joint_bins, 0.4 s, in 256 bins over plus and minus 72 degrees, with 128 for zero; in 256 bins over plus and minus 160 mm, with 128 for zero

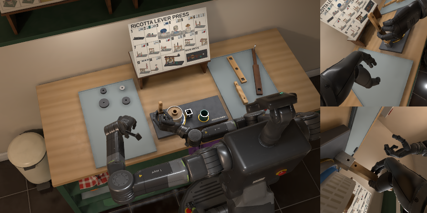R joints 37 -9 -88 77 -53 -51 3, 433 253 147, 100 -3 -3, 3 100 1, 18, tips 14 32 124, 23 64 125, 6 65 125, -10 43 56, -22 42 51. L joints 25 91 -43 103 111 -40 -42, 383 432 153, 0 0 -100, -76 65 0, 39, tips 15 -20 124, 24 -73 125, 6 -74 126, -10 -40 66, -22 -39 59. Torso joints 369. Base. Camera -403 583 1708, 48 -19 -86, -35 -94 1

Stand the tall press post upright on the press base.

127 128 127 125 125 129 131 8 129 127 128 127 126 127 128 128 128 128 128 128 128 128 128 128 128 128 128 128 128 128 103 128 128 128 128 128 128 128 128 128 128 128 128 128 128 128 128 128 128 128
